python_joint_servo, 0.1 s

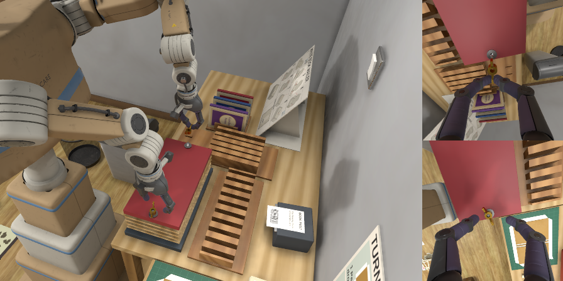R joints 113 -9 -135 79 -37 30 -161, 420 -34 186, -1 11 -99, 97 -22 -3, 49, tips 0 -33 146, 0 33 147. L joints 111 25 -121 103 -74 9 155, 400 276 208, 3 17 -98, -99 14 -1, 0, tips 0 8 145, 0 -7 146. Torso joints 589. Base. Camera 680 -473 914, -19 69 -69, 94 32 6
right.servo_j([1.967, -0.164, -2.363, 1.385, -0.640, 0.517, -2.813])
right.gripper.move(0.049)
right.move_thumb(0.000, -0.033, 0.146)
right.move_index(0.000, 0.033, 0.147)
left.servo_j([1.937, 0.438, -2.113, 1.790, -1.287, 0.156, 2.712])
left.gripper.move(0.000)
left.move_thumb(0.000, 0.008, 0.145)
left.move_index(0.000, -0.007, 0.146)
torso.move(0.589)
base.move(0.000, 0.000, 0.000)

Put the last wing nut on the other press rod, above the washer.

right.servo_j([1.968, -0.163, -2.363, 1.386, -0.640, 0.516, -2.813])
right.gripper.move(0.050)
right.move_thumb(0.000, -0.034, 0.146)
left.servo_j([1.917, 0.422, -2.108, 1.780, -1.279, 0.145, 2.726])
left.move_thumb(0.000, -0.002, 0.141)
left.move_index(0.000, 0.007, 0.139)
